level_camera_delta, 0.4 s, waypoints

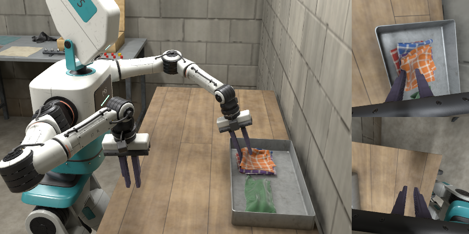R -129 704 1083, 8 99 13, -99 7 10, 20. L 275 810 1464, 35 94 -5, 92 -35 -14, 30. Base. Camera 876, 0 41 91, 100 0 0

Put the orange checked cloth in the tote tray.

R500500500 L487489502502500512500 B500500500
